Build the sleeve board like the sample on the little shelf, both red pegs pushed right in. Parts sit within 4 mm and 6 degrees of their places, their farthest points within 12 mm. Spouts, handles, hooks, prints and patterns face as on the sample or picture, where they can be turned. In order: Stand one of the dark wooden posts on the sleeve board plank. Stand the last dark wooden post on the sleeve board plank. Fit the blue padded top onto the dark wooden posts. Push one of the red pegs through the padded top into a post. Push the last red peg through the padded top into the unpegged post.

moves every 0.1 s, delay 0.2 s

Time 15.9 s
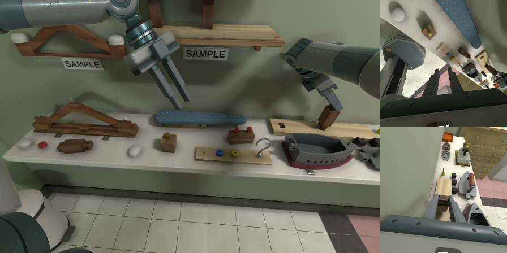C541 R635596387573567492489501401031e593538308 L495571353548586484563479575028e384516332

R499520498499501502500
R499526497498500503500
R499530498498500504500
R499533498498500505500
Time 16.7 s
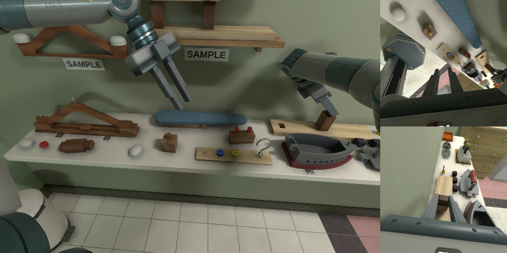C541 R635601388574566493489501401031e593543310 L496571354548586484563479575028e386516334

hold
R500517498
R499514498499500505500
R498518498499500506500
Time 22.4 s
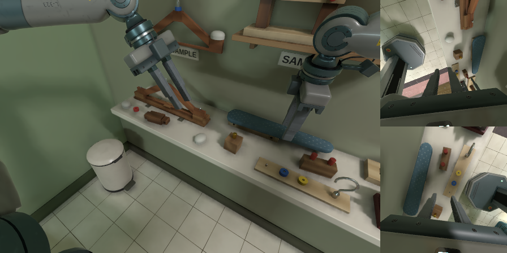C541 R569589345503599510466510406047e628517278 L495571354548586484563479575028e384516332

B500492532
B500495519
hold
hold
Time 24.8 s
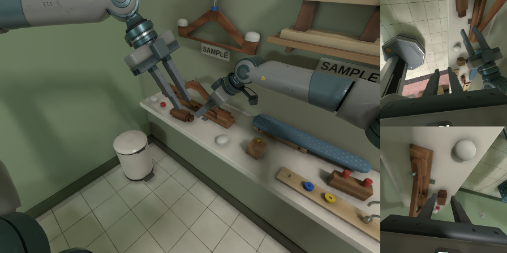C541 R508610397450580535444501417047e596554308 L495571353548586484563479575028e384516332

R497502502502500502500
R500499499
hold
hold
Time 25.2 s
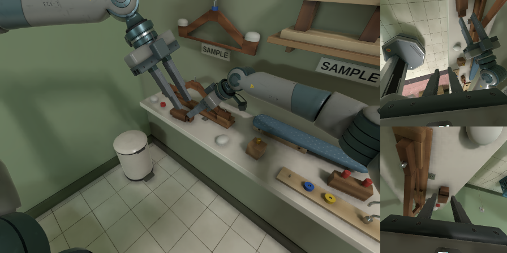C541 R501614403444575537445500416047e591561309 L495571353548586484563479575028e384516332

hold
R498508500
R496516502
R494524503
R494524503
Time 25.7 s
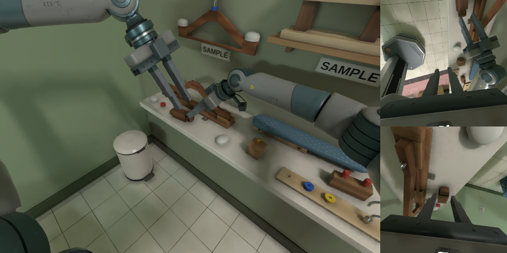C541 R501615403444574537445500416047e591561310 L495571353548586484563479575028e384516332

R495520502
R497514501
R498508499
hold
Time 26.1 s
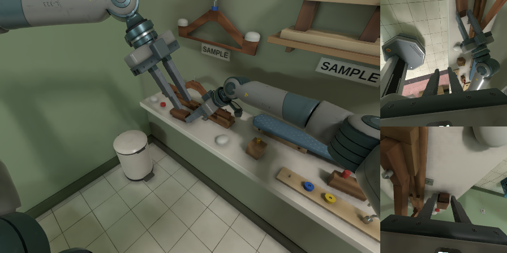C541 R499623404444574537445500416047e587566310 L495571353548586484563479575028e384516332

R500500499
R500499499500500500460
R500499499500500500460
R501498499500500500470
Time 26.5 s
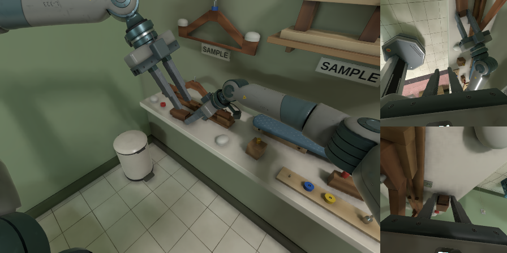C541 R499625404444574537445500416044e587568310 L495571353548586484563479575028e384516332

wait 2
R500495498
R500490498
R500484498
R501481499
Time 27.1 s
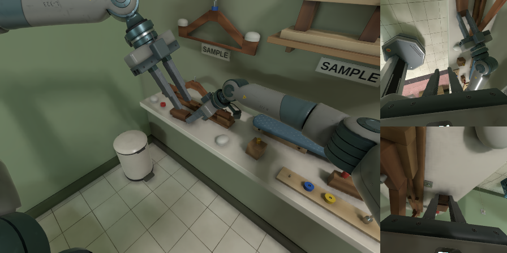C541 R499624404444574537445500416031e586568310 L495571353548586484563479575028e384516332

R501485498
hold
hold
R500497499
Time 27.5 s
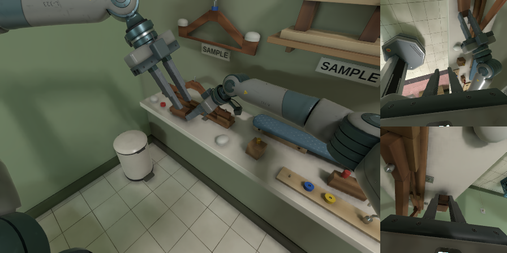C541 R499620404444575537445500416031e587565310 L495571353548586484563479575028e384516332

hold
hold
R505493492497505504500
R510489485494510507500e521492494
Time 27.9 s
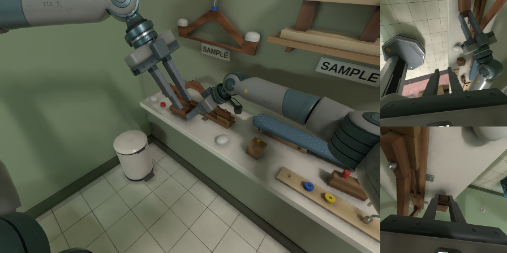C541 R499619404444574536445500416031e587564310 L495571353548586484563479575028e384516332

R516484478490515510500
R518482474488517511500
R519481472487517512500
R520481472487517512500
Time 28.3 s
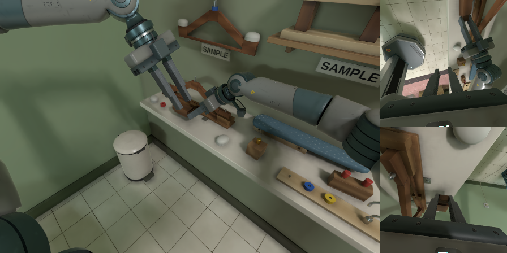C541 R502616400443573538437490423031e593562309 L495571353548586484563479575028e384516332

R521482472488517513500
R523482471488518512500
R524482471488518512500
R525482469487518512500
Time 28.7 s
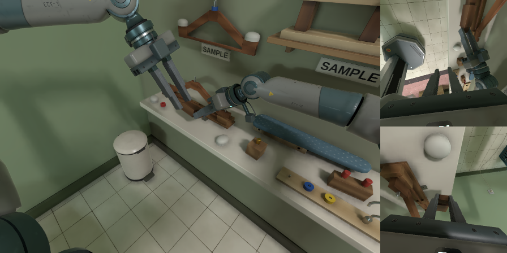C541 R508610392441571539425471440031e605557304 L495571353548586484563479575028e384516332

R526483469487517513500
R527483469487517513500
R529484468487517512500
R530483468487518512500
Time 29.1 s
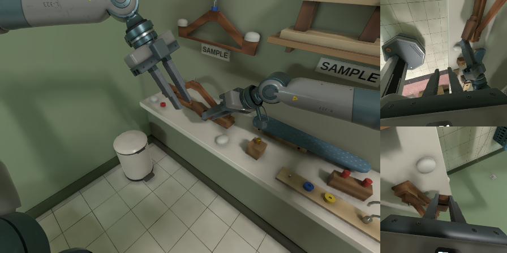C541 R516605383440568542420454461031e617553297 L495571353548586484563479575028e384516332

R533483467487518512500e534486469
R534484466487518512500
R536484466487517512500
R537485465487517512500
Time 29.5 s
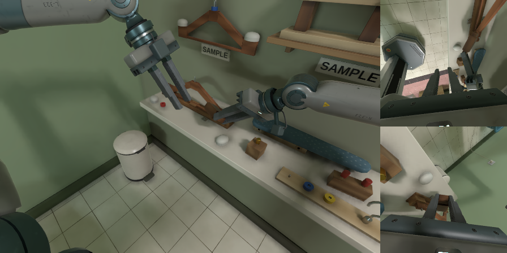C541 R526600373440566544422439485031e628549287 L495571353548586484563479575028e384516332

R540485465487517512500
R542485465487517512500
R544485465487517512500
R545486464487517512500e531496450
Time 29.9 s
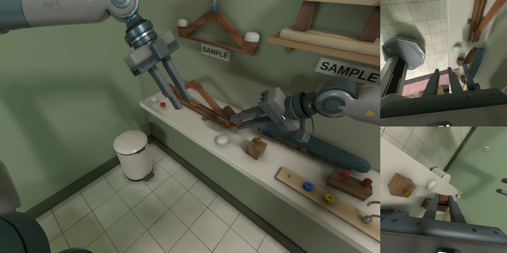C541 R538596362440565547430429509031e640546275 L495571354548586484563479575028e384516332

R547486464487518512500
R550486465487518512500
R552486465487517512500
R554487465487517512500
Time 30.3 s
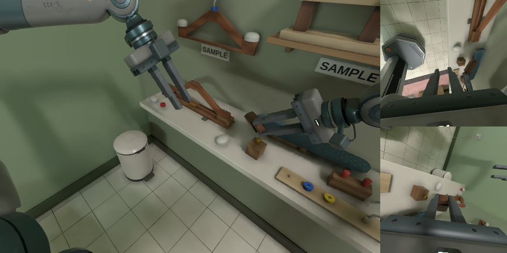C541 R553591351441564549444423532031e650544259 L495571354548586484563479575028e384516332

R556488466487517512500
R557489467487517512500
R558489468486517512500e514502441
R559490469486517512500
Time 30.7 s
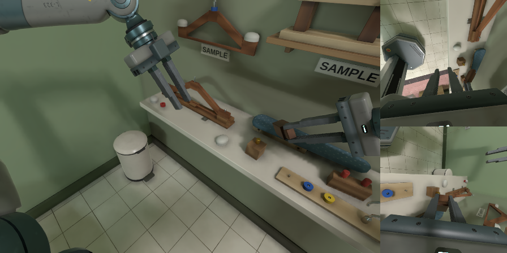C541 R573587340442563552466424555031e660546234 L495571354548586484563479575028e384516332

R561491470486517512500
R561492472487517512500
R562493473487516512500
R562494474487516512500
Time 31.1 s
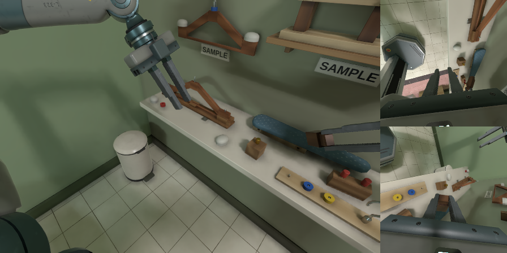C541 R590585331443563553485429569031e663546220 L495571354548586484563479575028e384516333

R561496476486516512500
R561497477486517512500
R560500479486517512500
R559501480486517512500
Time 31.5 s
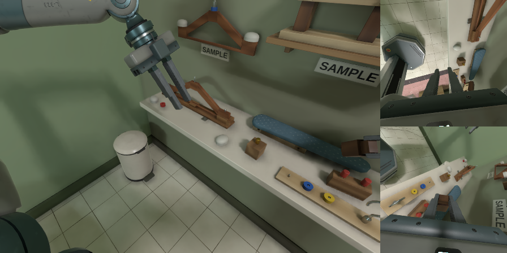C541 R610583323444564553508440580031e663549206 L495571354548586484563479575028e384516333

R557503481486517512500
R556505482486516512500
R554507483486517512500
R553509484486517512500e499500494
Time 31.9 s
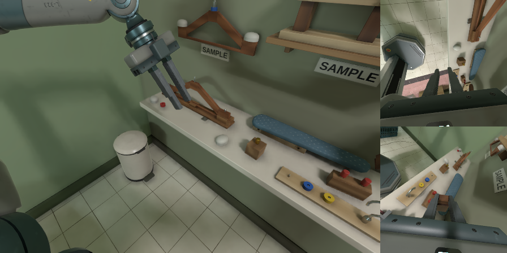C541 R629584317446565554531456584031e663551197 L495571354548586484563479575028e384516333

R551510485487517512500e499498495
R550512486487517512500e500499499
R547514486487516512500
R545515487486516511500
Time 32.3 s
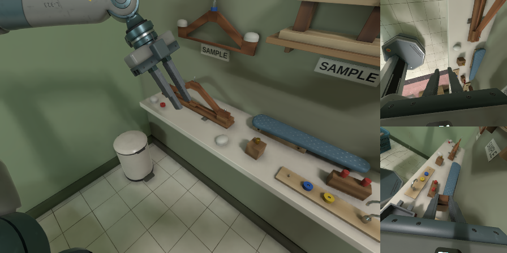C541 R646587312446565553551475582031e662551194 L495571354548586484563479575028e384516333

R539515489487515510500
R533513491489513508500
R521509493493509506500
hold
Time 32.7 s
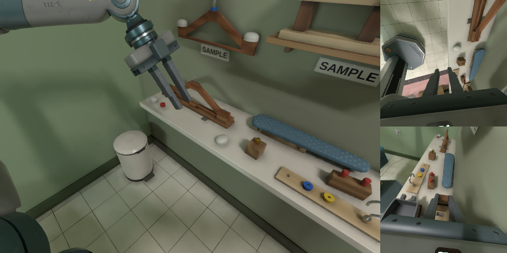C541 R661592309447566553567494574031e662552194 L495571354548586484563479575028e384516333

hold
hold
R499498500500500499500
hold
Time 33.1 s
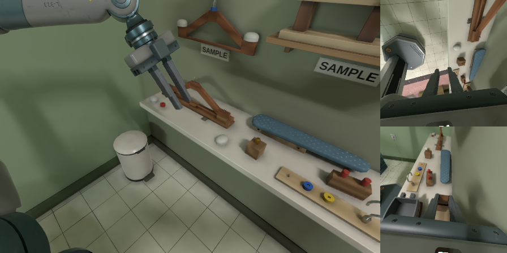C541 R665594307448567553571500570031e663552195 L495571354548586484563479575028e384516333

hold
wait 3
R497499500
hold
hold
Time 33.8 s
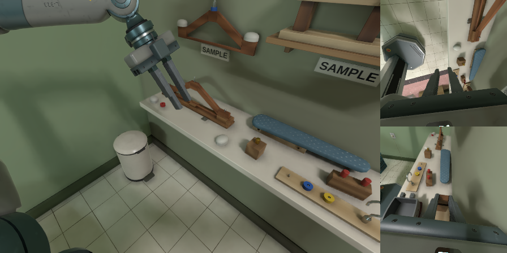C541 R665594308448567553571500570031e663552195 L495571354548586484563479575028e384516333

hold
R499498500
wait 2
R497502501
R496507501499500500500
R496511501
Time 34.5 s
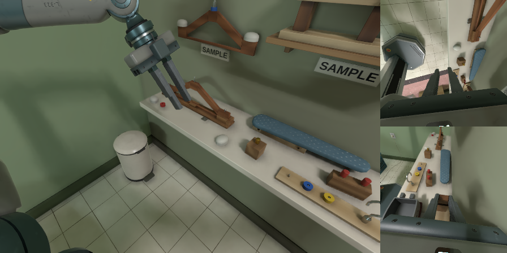C541 R664594308448567553571500570031e663552195 L495571354548586484563479575028e384516333

R497512500
R498515499498500500500
R498517498498500499500
R499522497497500499500
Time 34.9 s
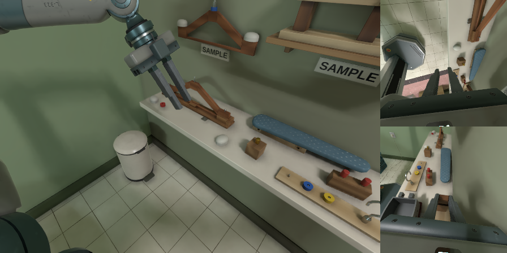C541 R664598308448567552571501570031e663553196 L495571354548586484563479575028e384516333

R499530497496500498500
R499535497495499499500
R499539496494499498500
R500536496
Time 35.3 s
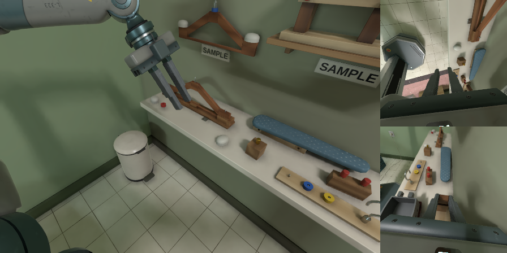C541 R665599309449567553572500570031e664554196 L495571354548586484563479575028e385517334

hold
hold
R499529496493500498500
hold
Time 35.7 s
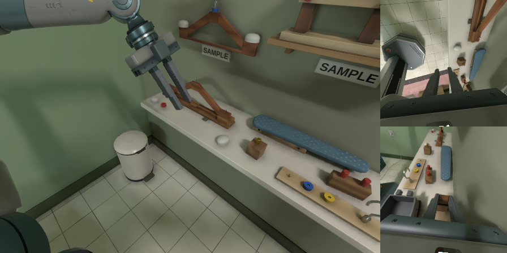C540 R665602309448567553571500570031e664554197 L495572355548586484563479575028e386517334

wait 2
R499519498495499499500
R499509499497500499500
R499504500498500500500
R499500500499500500516
R499499500
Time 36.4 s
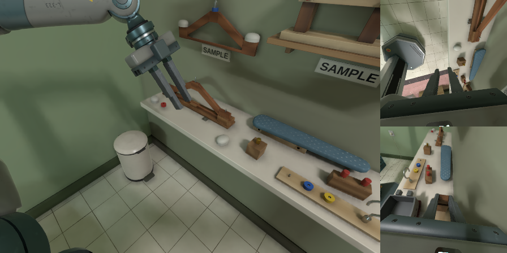C541 R664601309448567553572500570031e664554196 L495571354548586484563479575028e385516334

hold
R498496500
R499495499
R502488496
